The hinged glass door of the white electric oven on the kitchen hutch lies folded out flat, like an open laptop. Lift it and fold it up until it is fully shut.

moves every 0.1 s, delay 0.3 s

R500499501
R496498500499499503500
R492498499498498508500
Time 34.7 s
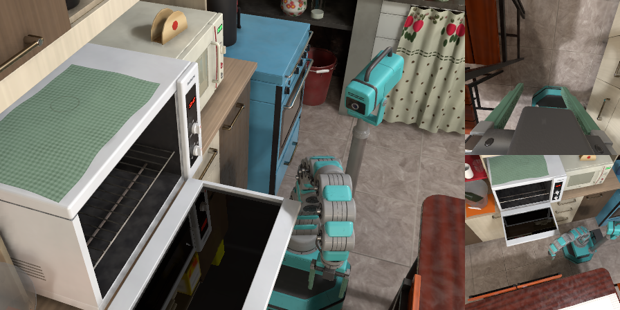C540 R570815469500600500406500533080e570748528

R487497498496498512500
R483495496496497516500
R480493496496496518500
R481492496496496518500
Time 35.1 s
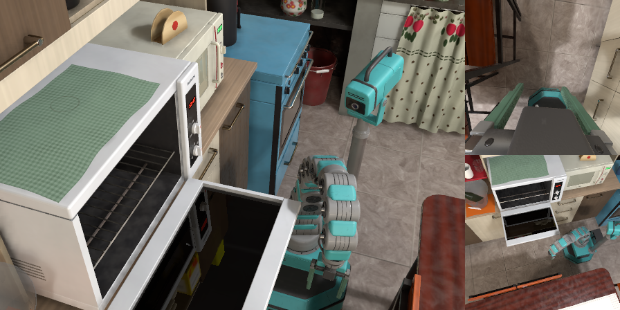C540 R568815468492600498405493532080e572748529

R480490497496496518500
R480488497497495519460
R481485497497495519460
R482483498497496519460
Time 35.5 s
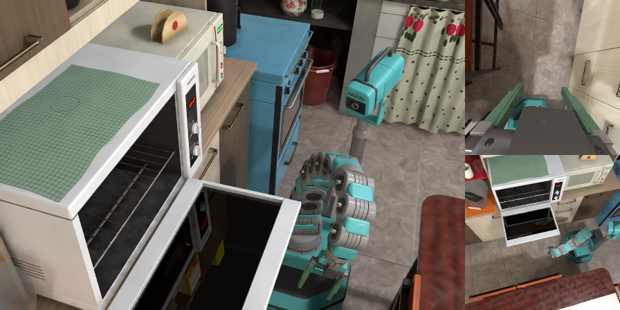C540 R560812466467594491409470527080e582748532

R482482498498496519500
R483481498499496519460
R484480499500496518465
R485479499500496518500
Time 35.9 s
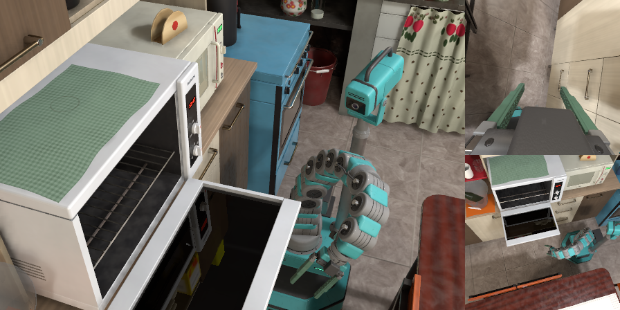C540 R552806465442580485419446523071e593750535

R486478498500496519500
R487477499501496519500
R489476501502497519500
R491475501502497519500
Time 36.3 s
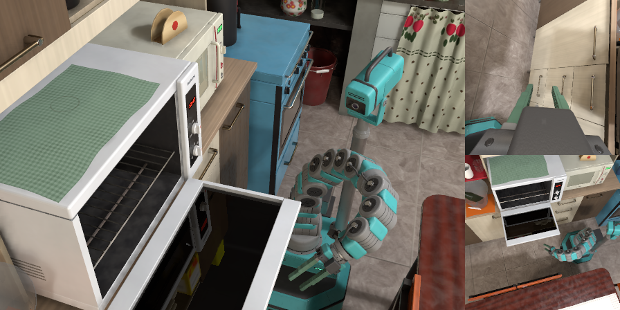C540 R545797463424562481435426518035e602754537

R492475500502496519500
R492475500503497518500
R494475500504498518500
R496475500504498519500
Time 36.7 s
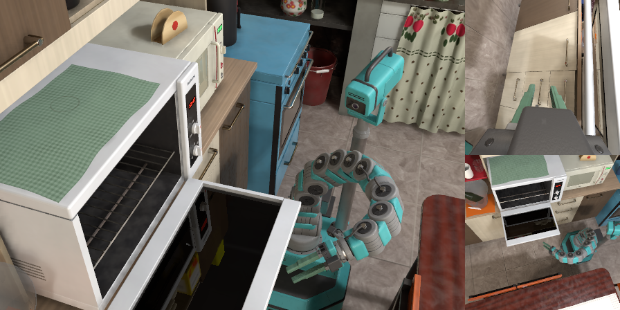C540 R540787463410538478458410512031e610760538

R497475500505498519500
R499476501506498518500
R500479501505499516500
R500483501504499513500
